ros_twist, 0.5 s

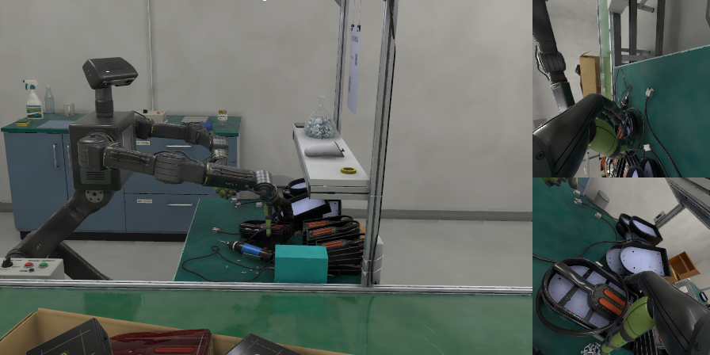R 653 -211 74, 12 0 -99, 40 91 4, 96, tips 15 -17 121, 21 109 123, 3 107 125, -13 108 121, -28 97 106. L 483 -27 128, 62 -33 -71, 50 87 3, 30, tips 16 -24 125, 21 -70 126, 4 -70 125, -13 -70 122, -28 -72 109. Camera 583 -1915 772, 2 96 -29, 100 -1 2

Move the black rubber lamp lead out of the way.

right_twist: {linear: {x: -0.010, y: 0.002, z: 0.039}, angular: {x: 0.00, y: 0.00, z: 0.00}}
right_gripper: {position: 0.095}
right_thumb: {thumb_x: 0.000, thumb_y: 0.000, thumb_z: 0.000}
right_index: {index_x: 0.000, index_y: 0.000, index_z: 0.000}
right_middle: {middle_x: 0.000, middle_y: 0.000, middle_z: 0.000}
right_ring: {ring_x: 0.000, ring_y: 0.000, ring_z: 0.000}
right_little: {little_x: 0.000, little_y: 0.000, little_z: 0.000}
left_twist: {linear: {x: 0.000, y: 0.000, z: 0.000}, angular: {x: 0.00, y: 0.00, z: 0.00}}
left_gripper: {position: 0.031}
left_thumb: {thumb_x: 0.000, thumb_y: 0.000, thumb_z: 0.000}
left_index: {index_x: 0.000, index_y: 0.000, index_z: 0.000}
left_middle: {middle_x: 0.000, middle_y: 0.000, middle_z: 0.000}
left_ring: {ring_x: 0.000, ring_y: 0.000, ring_z: 0.000}
left_little: {little_x: 0.000, little_y: 0.000, little_z: 0.000}
